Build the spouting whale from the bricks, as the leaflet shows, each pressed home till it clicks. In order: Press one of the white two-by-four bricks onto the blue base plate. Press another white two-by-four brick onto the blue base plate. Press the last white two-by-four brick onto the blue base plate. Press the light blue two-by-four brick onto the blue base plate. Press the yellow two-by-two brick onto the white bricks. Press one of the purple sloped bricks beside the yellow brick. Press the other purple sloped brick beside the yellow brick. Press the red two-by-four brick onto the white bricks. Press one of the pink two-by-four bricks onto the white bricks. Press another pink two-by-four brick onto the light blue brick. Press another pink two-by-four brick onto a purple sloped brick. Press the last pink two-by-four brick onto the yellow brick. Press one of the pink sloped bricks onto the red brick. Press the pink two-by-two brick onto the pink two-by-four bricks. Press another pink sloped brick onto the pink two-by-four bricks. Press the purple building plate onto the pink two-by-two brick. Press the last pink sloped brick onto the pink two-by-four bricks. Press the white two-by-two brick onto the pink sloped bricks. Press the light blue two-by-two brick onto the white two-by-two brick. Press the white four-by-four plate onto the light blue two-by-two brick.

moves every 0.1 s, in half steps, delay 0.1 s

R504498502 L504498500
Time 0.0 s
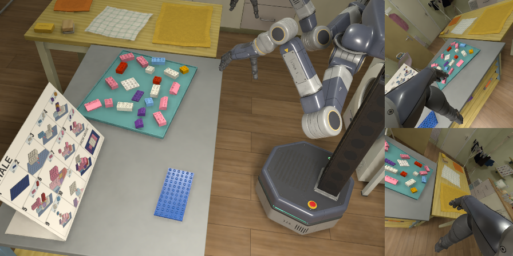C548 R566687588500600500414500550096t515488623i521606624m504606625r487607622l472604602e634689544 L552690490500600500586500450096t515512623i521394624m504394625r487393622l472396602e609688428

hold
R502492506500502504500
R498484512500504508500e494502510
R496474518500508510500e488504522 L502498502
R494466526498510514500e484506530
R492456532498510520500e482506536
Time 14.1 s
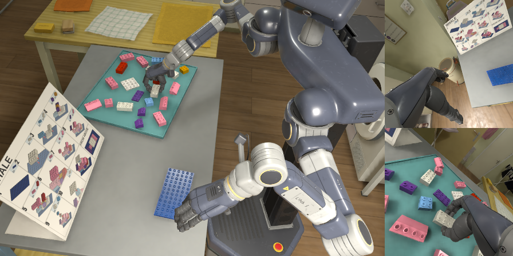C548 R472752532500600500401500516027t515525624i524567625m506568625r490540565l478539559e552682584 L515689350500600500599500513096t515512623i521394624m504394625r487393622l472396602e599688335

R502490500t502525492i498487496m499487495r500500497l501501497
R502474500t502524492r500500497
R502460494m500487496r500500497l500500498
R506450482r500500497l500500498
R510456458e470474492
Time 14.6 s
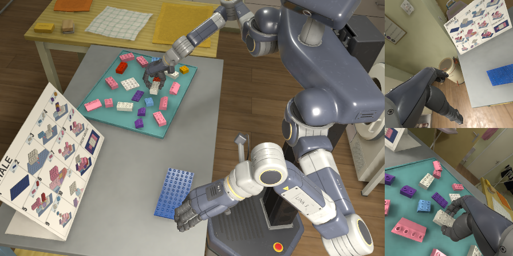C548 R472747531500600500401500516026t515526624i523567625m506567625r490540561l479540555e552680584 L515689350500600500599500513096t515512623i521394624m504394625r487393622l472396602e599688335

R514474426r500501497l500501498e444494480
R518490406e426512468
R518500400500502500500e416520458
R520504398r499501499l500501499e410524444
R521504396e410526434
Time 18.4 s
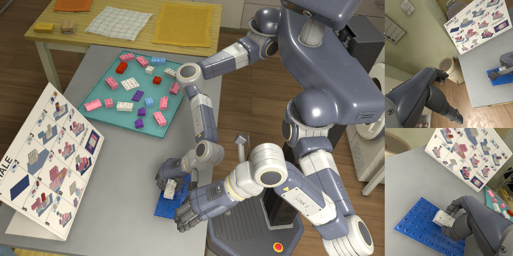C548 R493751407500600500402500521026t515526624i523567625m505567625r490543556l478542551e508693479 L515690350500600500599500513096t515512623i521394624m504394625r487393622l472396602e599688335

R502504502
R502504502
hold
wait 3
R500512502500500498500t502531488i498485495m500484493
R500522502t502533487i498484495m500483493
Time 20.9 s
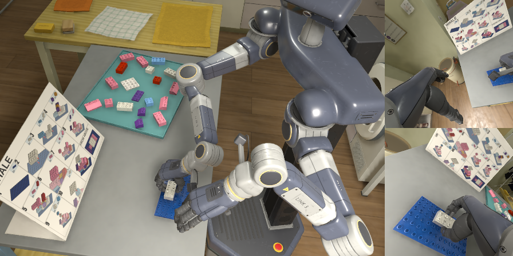C548 R493752407500600500402500521031t515522624i523569625m507569625r490543556l478542551e509693479 L515690350500600500599500513096t515512623i521394624m504394625r487393622l472396602e599688335

R502454520500502500500t500486500i500516500m500515500r500497504l501498505
R500454540500504500500t500481500i500521500m500520500r500499505l500499503
R498468572500506500500i500515500r500499503l501498505e474490554
R498482598500508500500r500500502l500500503e470496580
R499492608500508500500r500500502e476506588
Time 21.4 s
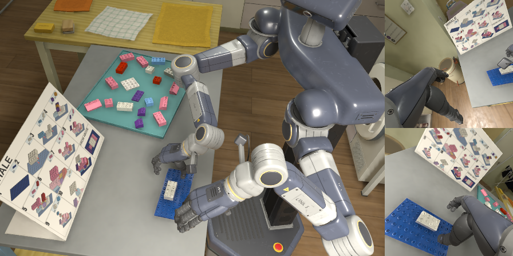C548 R493742419500600500403500524073t515503624i523591625m507590625r490541561l478540556e504689487 L516690350500600500599500513096t515512623i521394624m504394625r487393622l472396602e599687335

R499496610502508500500r500500502l500500502e482506590
R499498608502508500500r500500502e482478590
R499498608502508500500r500500502e482450594
R497498610500508500500r500500502l501500501e494460596
R499496610500508500500r500500502e502462600
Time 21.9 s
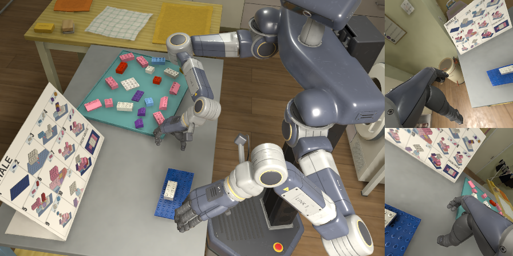C548 R492741449499600500405500532075t515501624i523592625m507591625r490541564l478540559e499685512 L516690350500600500599500513096t515512623i521394624m504394625r487393622l472396602e599688335

R499496610502508498500l501499501e510456596
R499498610502508498500r500499501e522472600
R499498608500508500500e535484604
R497496608500508500500e544482602
R497496608502508500500e552476602
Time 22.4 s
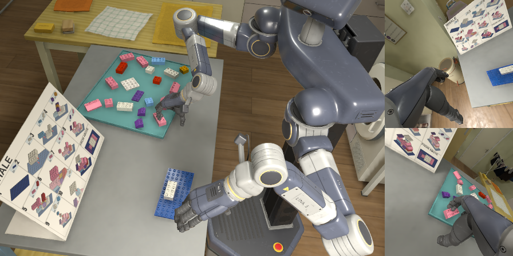C548 R491741479500600500408500539075t515501624i523592625m507591625r490540566l479539560e504677541 L515689350500600500599500513096t515512623i521394624m504394625r487393622l472396602e599688335

R499498608502508500500e565478604
R499496608500508500500e578476596
R499496610500508500500e590470592
R499496610500508500500e600474582
R497496608500508500500e604472569
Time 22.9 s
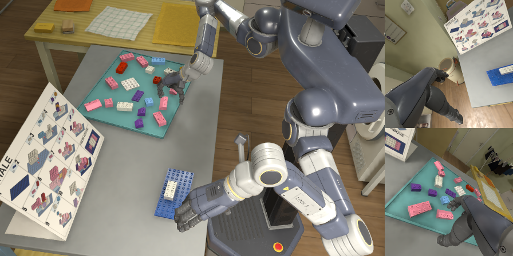C548 R491740509500600500411500546075t515501624i523592625m507591625r490540566l479539560e524670569 L515689350500600500599500513096t515512623i521394624m504394625r487393622l472396602e599688335

R497498608500508500500e606470555
R497496610502508500500e606472543
R499496610502508500500e604474533
R499496608500508502500e598474522
R499498606500508502500e586478512
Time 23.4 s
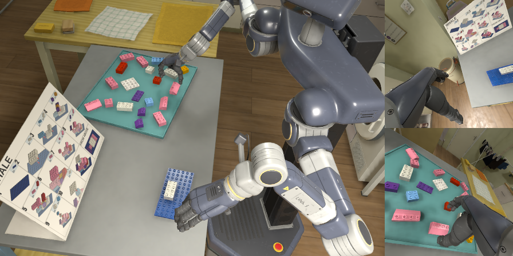C548 R490739539500600500415500552075t515501624i523592625m507591625r490540566l479539560e554662584 L515689350500600500599500513096t515512623i521394624m504394625r487393622l472396602e599688335

R498498600500508500500e572484506
R498502582500508500500e548490502
R500508564
R500514540500504500500
R502520518
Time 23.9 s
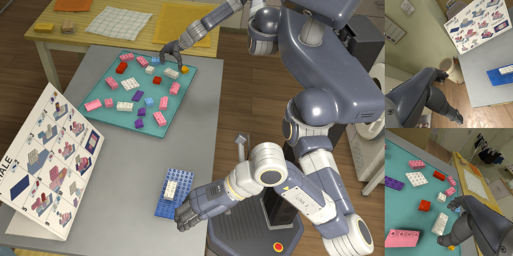C548 R489740562500600500418500557075t515501624i523592625m507591625r490540566l479539560e572658586 L515689350500600500599500513096t515512623i521394624m504394625r487393622l472396602e599688335

R502516506
R500510502
hold
hold
hold
R502514498
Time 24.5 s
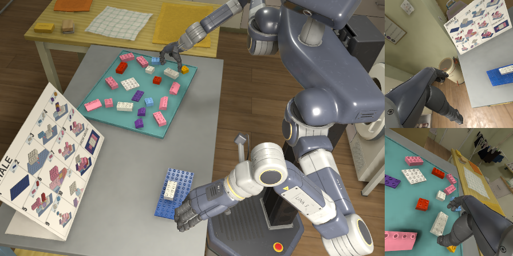C548 R489744563500600500419500558075t515501624i523592625m507591625r490540566l479539560e572661586 L515689350500600500599500513096t515512623i521394624m504394625r487393622l472396602e599688335

R502528498500500502500
R502536500e496528504
R502534502e492522502
R502522500e496516502
R502510498
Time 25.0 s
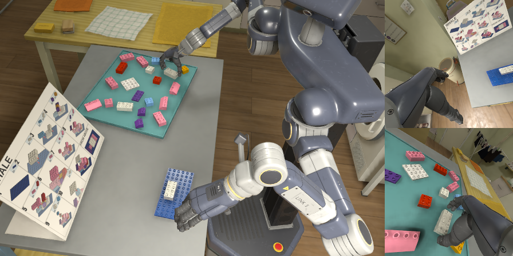C548 R489751563500600500418500558075t515501624i523592625m507591625r490540566l479539560e571666587 L515689350500600500599500513096t515512623i521394624m504394625r487393622l472396602e599688335

R502502500
R502500500
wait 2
Rt500505500i500495500m499495500
R502500502
Rt500505500i500495500m500495500
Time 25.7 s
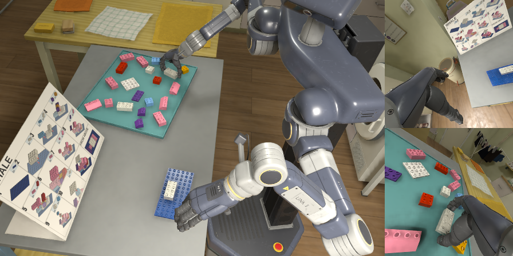C548 R489752563500600500419500558073t515502624i523591625m507590625r490540566l479539560e571668587 L515689350500600500599500513096t515512623i521394624m504394625r487393622l472396602e599688335

Rt500505500i500495500m500495500
Rt500505500i500495500m500495500
Rt500505500i500495500m500495500
Ri500498500m500499500
Rt501515499i500494500m500495499r500501498l500501498
Rt501525497i499489499m500490498r500500497l500500497
Rt501527496i499487499m500488498r500500497
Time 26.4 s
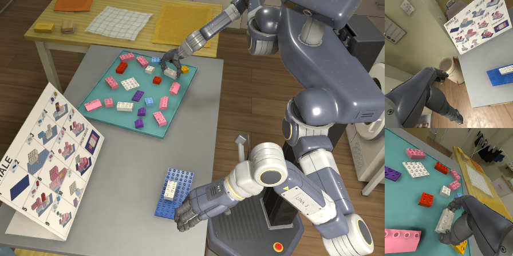C548 R489752563500600500418500558060t515509624i523583625m506584625r490540565l479539559e571668587 L515689350500600500599500513096t515512623i521394624m504394625r487393622l472396602e599688335

R502490500t501527496i499485499m500486498r500500497l501500497
R502474500t502527496m499485497r500500497
R504460492500496500500i499485498r500500497l501501498
R504450480502488500500r500500497l500500498
R506454458502480500500e498458494
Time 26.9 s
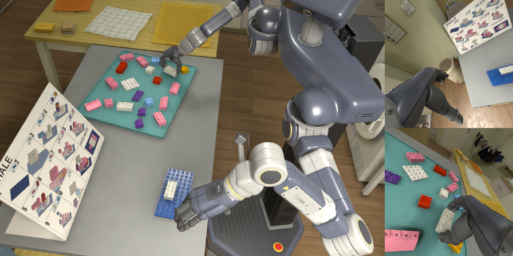C548 R489747562500600500418500557058t515510624i523582626m506583625r490540560l479539555e572664587 L515689350500600500599500513096t515512623i521394624m504394625r487393622l472396602e599688335

R508472428500472500500m500487498r500501497l500500498e484472494
R510488408498466500500e474494496
R512496400500464500500e464506498
R512500398500464500500m500487497r499501499l500501499e450510496
R512502398498464500500e446514494
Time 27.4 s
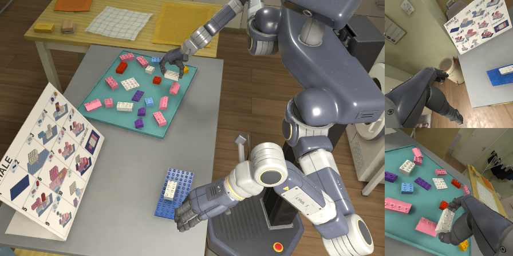C548 R491741542500600501405499533058t515509624i523582625m506582625r491541557l479540552e567659586 L515689350500600500599500513096t515512623i521394624m504394625r487393622l472396602e599688335

R512500400498464500500e442514492
R512500400500464500500r500502499l500501499e430518484
R510500400500464500500e422516478
R510500400498464500500e422516472
R512500400500466500500e416518466
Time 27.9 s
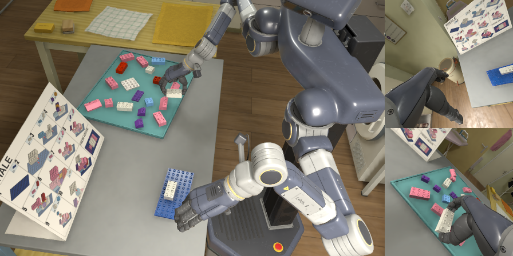C548 R493741514500600501400500498058t515509624i523582625m506582625r490543556l478541551e549663583 L516690350500600500599500513096t515512623i521394624m504394625r487393622l472396602e599688335

R512500400500464500500e416520458
R512500400498464500500e418514448
R512500400498466500500
R512500400500464500500
R510500400500464500500e428508430
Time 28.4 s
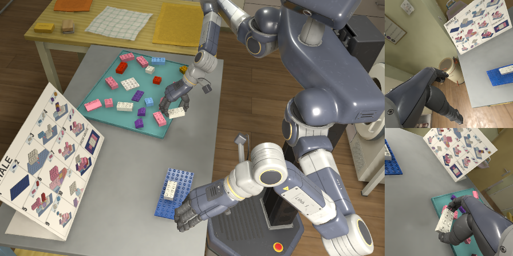C548 R496741485500600500406500465058t515509624i523582625m506582625r490543556l478541551e525667570 L515690350500600500599500513096t515512623i521394624m504394625r487393622l472396602e599688335

R510500400498464500500e436504426
R512500400498464500500e444506424
R512498400498464500500e450504424
R512498402500464500500e456500420
R512500402500466500500e460498418
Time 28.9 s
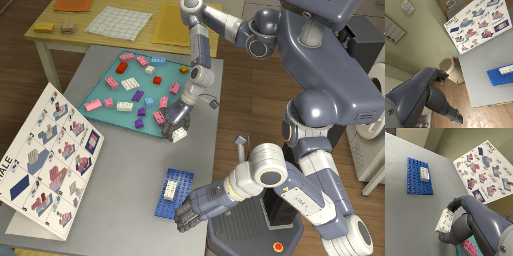C548 R498742457500600501424500435058t515509624i523582625m506582625r490543556l478541551e508669550 L515690350500600500599500513096t515512623i521394624m504394625r487393622l472396602e599688335

R512500400498466500500e468502414
R512498402498464500500e474498420
R512500402498464500500e480498420
R510500402498466500500t503528495
R510502404498466500500
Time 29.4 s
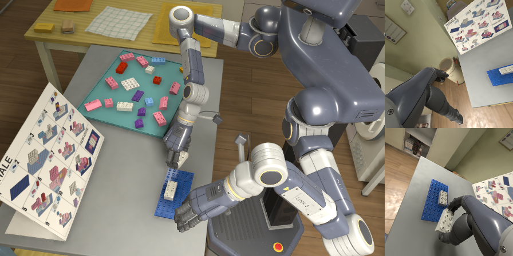C548 R501742428500600501451501413058t515509624i523582625m506582625r490543556l478541551e499668526 L515689350500600500599500513096t515512623i521394624m504394625r487393622l472396602e599687336

R510500414498468502500
R508506432500474502500
R506510452498480500500e502512454 Le498500498
R504516474498488500500
R502516490498494500500
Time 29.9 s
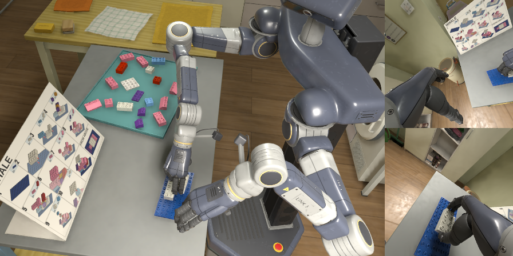C548 R503744406500600501476501403058t516510624i523582625m506582625r490543556l478541551e498671507 L516690350500600500599500513096t515512623i521394624m504394625r487393622l472396602e599687335

R502512498
R502506502
hold
hold
hold
hold
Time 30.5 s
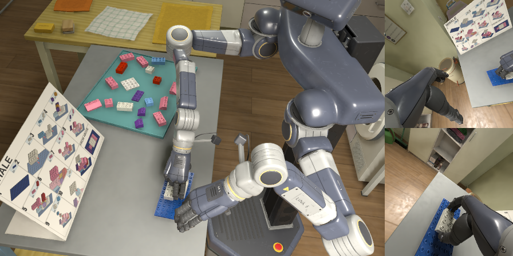C548 R503746405500600500479500402058t516510624i523582625m506582625r490543556l478541551e498673505 L516690350500600500599500513096t515512623i521394624m504394625r487393622l472396602e599687335

hold
R496510502500498502500
R492522502500496502500
R494526502
R496522504
R500514504
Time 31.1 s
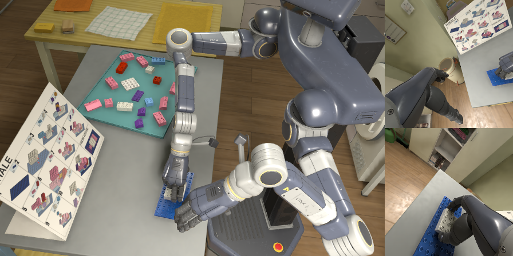C548 R501751405500600500481500402058t516510624i523582625m506582625r490543556l478541551e498676505 L515690350500600500599500513096t515512623i521394624m504394625r487393622l472396602e599687335

R500506502500500500500t501528496i499486499
R500504502
hold
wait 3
R502498502
R502494502
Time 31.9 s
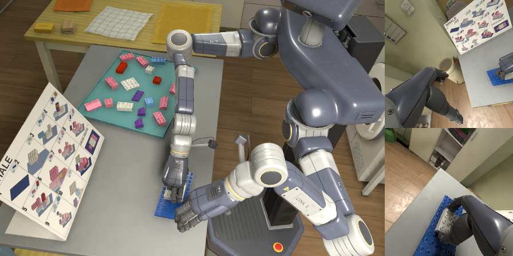C548 R501752405500600500481500402058t516509624i523582625m506582625r490543556l478541551e498678505 L516690350500600500599500513096t515512623i521394624m504394625r487393622l472396602e599687335

hold
hold
R502502502
R502506502
hold
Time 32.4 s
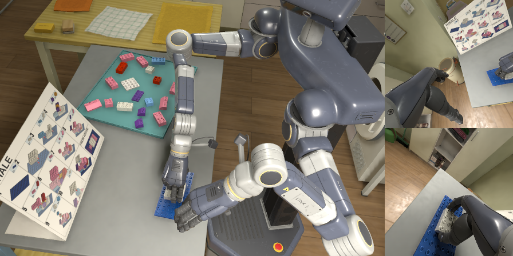C548 R501752405500600500481500402058t516509624i523582626m506582625r490543556l478541551e498678505 L516690350500600500599500513096t515512623i521394624m504394625r487393622l472396602e599687335

R502502502
R502504502
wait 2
R502514502t501536492i499483497m499484496e502504492
R502524502502500500500t501538491i499482497m499483496e502508490
R502532502t501539491e502514490
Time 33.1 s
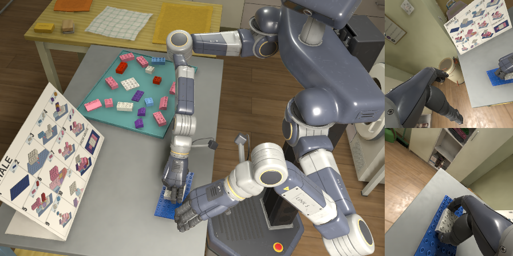C548 R501753404500600500481500402058t515509624i523581625m506581624r490543556l478541551e498678505 L516689350500600500599500513096t515512623i521394624m504394625r487393622l472396602e599687335

R500534504
R500536506506500498500
R500534504508500498500
R502526506
R502516508504498500500
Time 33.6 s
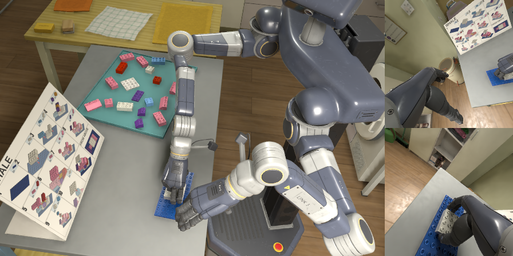C548 R501754404500600500480500402058t515507624i523580624m506580624r490543556l478541551e498678503 L516689350500600500599500513096t515512623i521394624m504394625r487393622l472396602e599687335

R502510506502498500500
R502506506500500502500
hold
hold
Rt503539492i499483498m500483496
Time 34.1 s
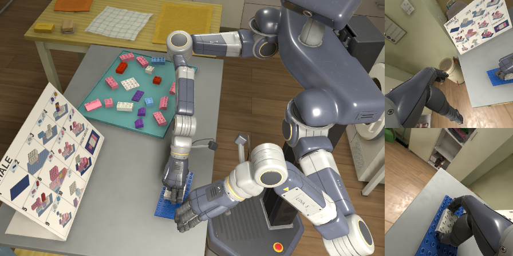C548 R501754404500600500480500402058t515508624i523581625m506581625r490543556l478541551e498678505 L516690350500600500599500513096t515512623i521394624m504394625r487393622l472396602e599687335

hold
Rt502530496i499487499m500487498
R502504504t500510500i500496500m500496500
R502502504t500499500i500501500m500501500
Rt500498500i500502500m500502500
R502500504t500497500i500503500m500503500
R502498504t500497500i500504500m500504500
R502494504t500495500i500509500m500509500r500498504l500500503
R502482502t500497500i500506500l500499503
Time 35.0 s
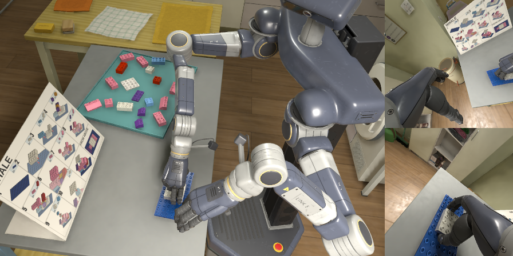C548 R501754405500600500480500402066t515504624i524585625m506585625r490543556l478541551e498678505 L515690350500600500599500513096t515512623i521394624m504394625r487393622l472396602e599687335

R500466504t500499500i500503500m500503500r500498507l501498506e498476504
R494454516500508500500t500501500r500500504l500499503
R484452532500518500500r500500504l500500503
R468464558500526500500t500501500l500500502
R456482582500532500500r500500502e500476568
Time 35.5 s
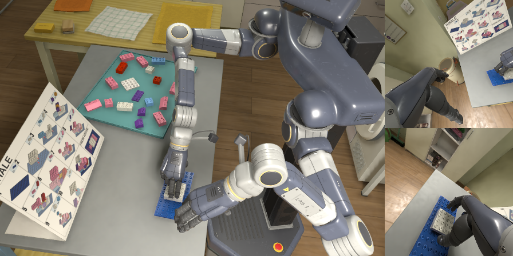C548 R499744408499600500474500403074t515502624i524591625m506591625r490541563l478540557e498671509 L516690350500600500599500513096t515512623i521394624m504394625r487393622l472396602e599688335

R448490592500536500500r500500502e506480574
R448496592500536500500l501500501e510484574
R448498592500536500500r500499501e514490574
R448494590500536500500e516490570
R450496592500536500500l500499501e520492568
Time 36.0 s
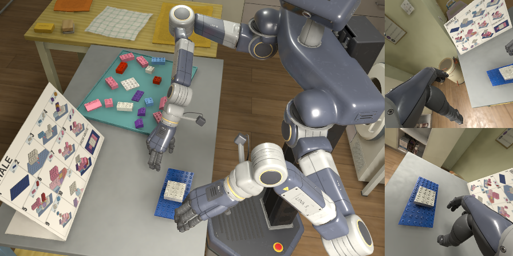C548 R485741432499600500444500417073t515503624i524591625m506591625r490541566l479540559e500666529 L515689350500600500599500513096t515512623i521394624m504394625r487393622l472396602e599687335

R448496594500536500500e522496560
R448496592502536500500e524494560
R448496592502536500500e524494550
R448496592500536500500e526494548
R448494592500536500500e526496544
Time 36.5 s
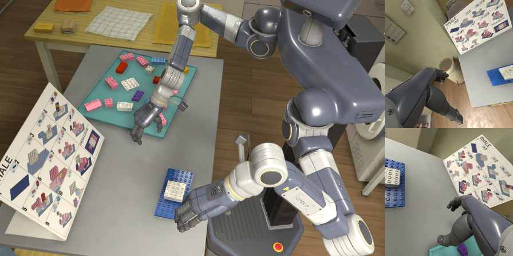C548 R471740457500600500418500442073t515503624i524591625m506591625r490540566l479539560e507665547 L516690350500600500599500513096t515512623i521394624m504394625r487393622l472396602e599687335

R448496592500536500500e526494540
R448496592500536500500e524494534
R448496592502536502500e522496530
R448496592502534502500e520500526
R448496590500534500500e518498522
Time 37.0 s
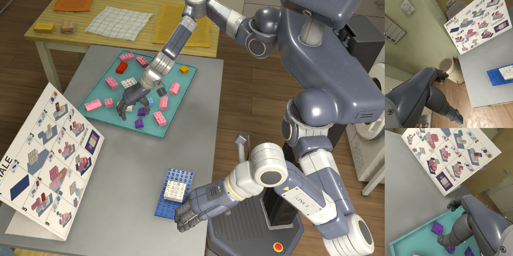C548 R456739483500600500404500474073t515503624i524591625m506591625r490540566l479539560e514663558 L516689350500600500599500513096t515512623i521394624m504394625r487393622l472396602e599687335

R452498584500534500500e512498514
R462502570500528500500e508502510
R472508552500522500500
R482514532502514502500
R492520516502508502500
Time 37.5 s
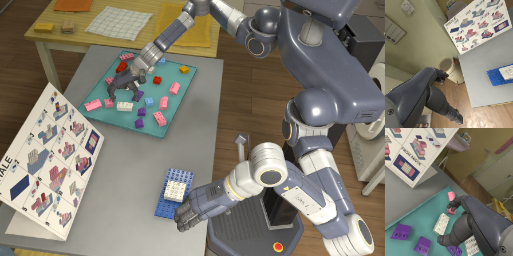C548 R444740504500600500400500502073t515503624i524591625m506591625r490540566l479539560e517664562 L515689350500600500599500513096t515512623i521394624m504394625r487393622l472396602e599687335

R500516506
R502508502
R502502500
hold
hold
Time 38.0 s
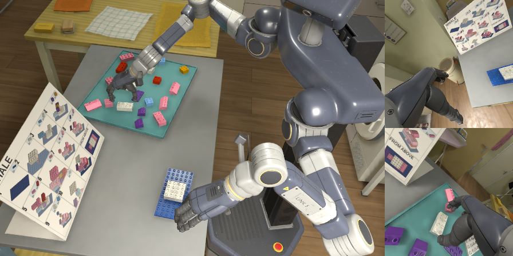C548 R442743506500600501400499505073t515503624i524591625m506591625r490540566l479539560e517666562 L516690350500600500599500513096t515512623i521394624m504394625r487393622l472396602e599687335

R502508500498500500500t500502500i500499500
R502516500t500507500i500497500m500497500r500500499l500500499
R504518502t500502500i500498500m500498500r499500500l500501500
R504516502r500500501
R502510502498500498500r500500501
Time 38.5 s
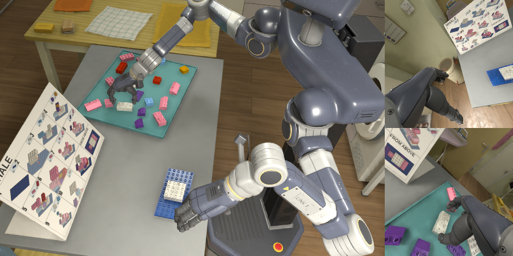C548 R443747506500600500400500505067t515507624i524589625m506589625r490540566l478539559e517668562 L515690350500600500599500513096t515512623i521394624m504394625r487393622l472396602e599687335

R502504500l501500500
R502500500500500500500
hold
hold
R502500502
R502504502502500502500e498500498
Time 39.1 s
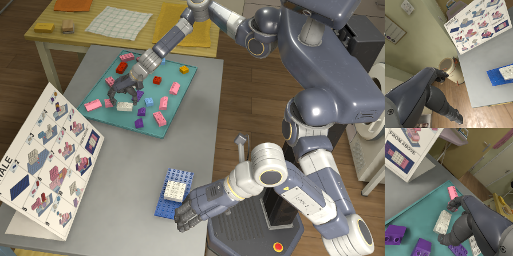C548 R443748506501600499400501505068t515505624i524589625m506589625r490540567l479539560e517669562 L515690350500600500599500513096t515512623i521394624m504394625r487393622l472396602e599687335

R502514502e498502498
R504520500e496510496
R502516500e498508498
R502510500
hold
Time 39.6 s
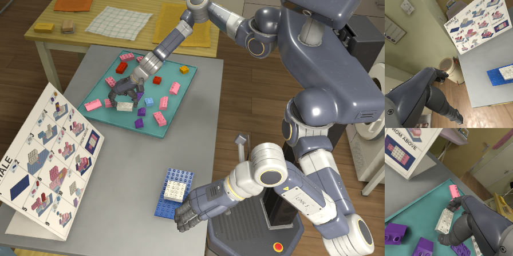C548 R443752506500600500400500505068t515505624i524589625m506589625r490540567l479539560e516671561 L515690350500600500599500513096t515512623i521394624m504394625r487393622l472396602e599687335

hold
hold
Rt500506500i500495500m500495500
R500500502
Rt500506500i500495500m500495500
Rt500501500i500499500m500499500
